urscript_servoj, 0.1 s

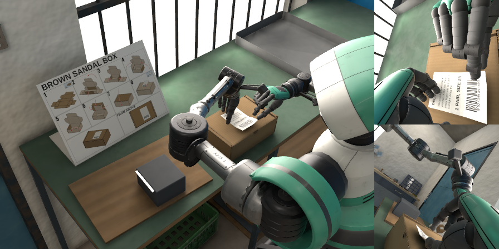R joints 10 52 -13 92 142 -71 -93, 428 -201 942, 13 78 -61, 10 61 79, 11, tips 15 28 124, 15 65 125, 7 44 74, -10 40 66, -22 39 60. L joints 92 5 -97 75 77 -59 19, 500 -136 925, -6 19 -98, -58 79 19, 51, tips 15 -14 124, 21 -80 125, 4 -80 125, -13 -80 121, -27 -82 109. Torso joints 277. Base. Camera -179 672 1867, 54 -48 -69, -66 -75 1
servoj([0.1818, 0.9122, -0.2195, 1.6077, 2.4846, -1.2415, -1.6253]) # right
rq_move(225) # right
set_thumb([0.015, 0.028, 0.124]) # right
set_index([0.015, 0.065, 0.125]) # right
set_middle([0.007, 0.044, 0.074]) # right
set_ring([-0.010, 0.040, 0.066]) # right
set_little([-0.022, 0.039, 0.060]) # right
servoj([1.6106, 0.0806, -1.6866, 1.3099, 1.3472, -1.0286, 0.3377]) # left
rq_move(120) # left
set_thumb([0.015, -0.014, 0.124]) # left
set_index([0.021, -0.080, 0.125]) # left
set_middle([0.004, -0.080, 0.125]) # left
set_ring([-0.013, -0.080, 0.121]) # left
set_little([-0.027, -0.082, 0.109]) # left
set_torso([0.277])
set_base([0.000, 0.000, 0.0000])

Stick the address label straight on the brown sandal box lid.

servoj([0.1587, 0.9674, -0.1116, 1.6117, 2.5022, -1.2997, -1.5562]) # right
rq_move(226) # right
set_index([0.016, 0.064, 0.125]) # right
set_middle([0.007, 0.044, 0.073]) # right
set_ring([-0.010, 0.040, 0.065]) # right
servoj([1.6235, 0.0645, -1.6901, 1.2992, 1.3446, -1.0591, 0.3855]) # left
rq_move(123) # left
set_thumb([0.014, -0.014, 0.124]) # left
set_index([0.020, -0.078, 0.126]) # left
set_middle([0.004, -0.079, 0.125]) # left
